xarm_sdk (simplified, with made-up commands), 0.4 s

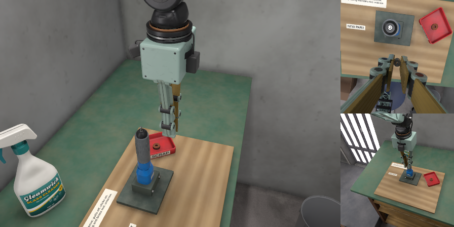R 724 -42 273, -1 0 -100, -1 -100 0, 14. Camera 555 454 727, 25 -74 -62, -95 -32 0
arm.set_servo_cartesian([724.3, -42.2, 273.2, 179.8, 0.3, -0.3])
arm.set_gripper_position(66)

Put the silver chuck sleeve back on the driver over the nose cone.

arm.set_servo_cartesian([788.8, -20.2, 312.2, 180.1, -0.1, -0.3])
arm.set_gripper_position(1)
